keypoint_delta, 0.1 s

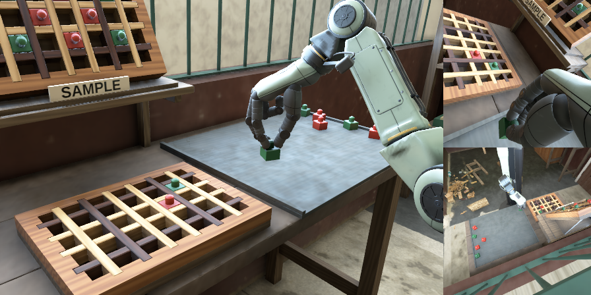R 110 277 743, 0 100 2, -98 -1 20, 6, tips 20 44 148, 31 68 150, 8 69 150, -14 50 68. Base. Camera 393, 1 37 93, 100 -3 0

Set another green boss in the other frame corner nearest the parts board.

R467501463492499502502499495t501508498i499495498m500497498r500501499
